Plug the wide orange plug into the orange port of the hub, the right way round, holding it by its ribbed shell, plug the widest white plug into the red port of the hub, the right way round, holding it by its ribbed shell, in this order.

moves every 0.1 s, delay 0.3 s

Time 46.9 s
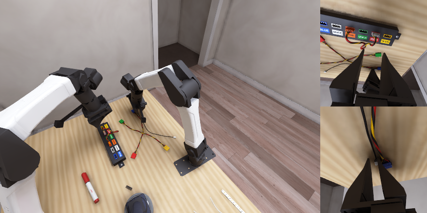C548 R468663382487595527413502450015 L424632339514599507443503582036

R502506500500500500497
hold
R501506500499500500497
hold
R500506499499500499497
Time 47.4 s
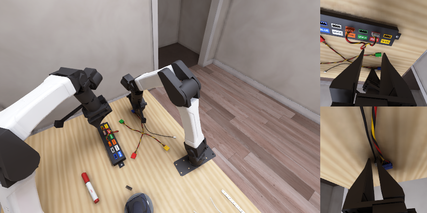C548 R468663382487595528413502450012 L424632339514599507443503582036

hold
hold
R502506500
hold
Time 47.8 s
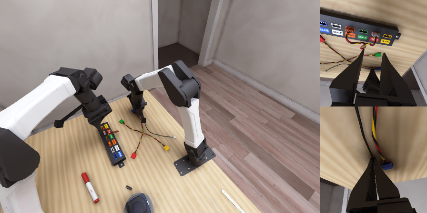C548 R468663382487595528413503450003 L424632339514599507443503582036

hold
R509498507499495500500
R517491517499491500500
R524491525499490499500
R523493528500490500500
R518499524501492501500
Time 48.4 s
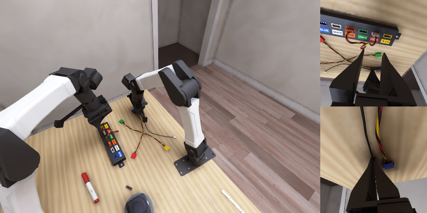C548 R470663383485595527415502447002 L424632339514599507443503582036

R513504517500494501500
R508508510500495500500
R505508506500495500500
R502505504500497500500
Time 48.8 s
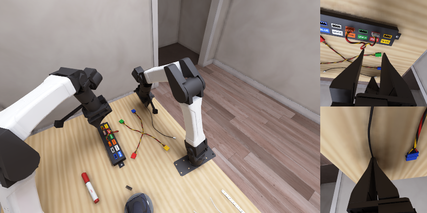C548 R478661393483595525422502437002 L424632339514599507443503582036

R501503502
hold
hold
R500502501500500500528
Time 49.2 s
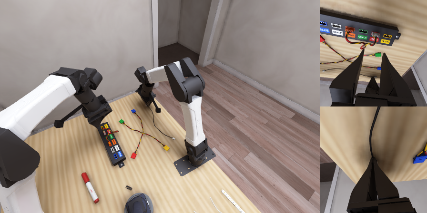C548 R480663395482595524425503434002 L424632339514599507443503582036

hold
hold
hold
R501492499
